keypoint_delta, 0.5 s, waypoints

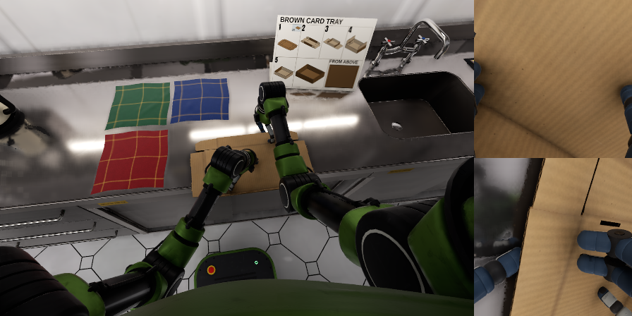R 134 757 511, 21 90 -38, 43 -44 -79, 41, tips 0 -30 130, 12 28 131, -12 28 130. L 23 755 347, -1 100 8, 73 -4 68, 126, tips 0 75 145, 12 -74 146, -12 -74 146. Base. Camera 773, 0 88 48, 100 0 0

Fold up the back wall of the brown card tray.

R501499499500499498496504505t500501500i500500500m500501500 L500510513498511476500490474t500499500i500501500m500502501
